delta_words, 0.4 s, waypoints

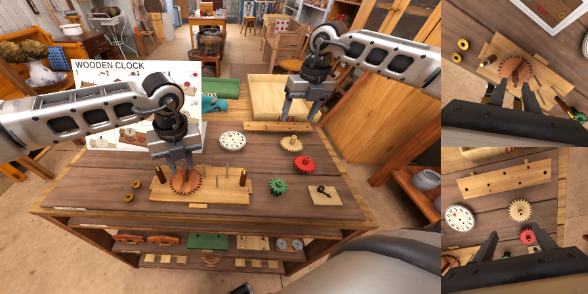R 239 303 437, 0 100 0, 100 0 0, 71. L -102 354 279, 0 100 0, 95 0 30, 32. Base. Head -23 45. Camera 465, 0 71 71, 100 0 0

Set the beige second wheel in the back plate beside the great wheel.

R right 23 down 54 away 9 cw 12 close 29 L left 47 up 46 near 55 ccw 2 B500500500 E501500
